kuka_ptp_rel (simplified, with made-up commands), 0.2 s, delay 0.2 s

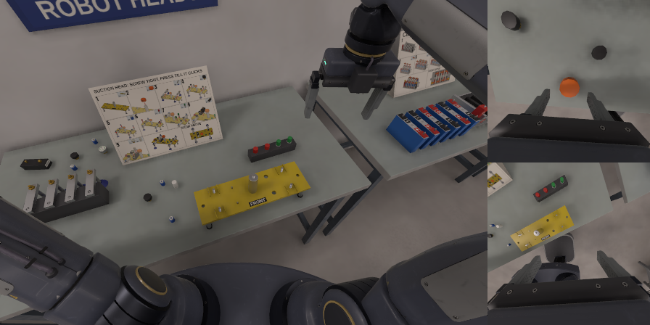R joints -12 11 13 78 -21 99 23, 407 -181 1286, 0 0 -100, 0 -100 0, 110. L joints 50 29 -42 97 26 42 -79, 129 629 920, 0 0 -100, 37 -93 0, 73. Torso joints 591. Base. Head 1 54. Camera 45 3 1595, 59 1 -81, 3 -100 0

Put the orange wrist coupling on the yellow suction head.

L: PTP_REL {A1 0.59, A2 0.82, A3 0.63, A4 -0.03, A5 0.63, A6 -0.72, A7 -0.40}
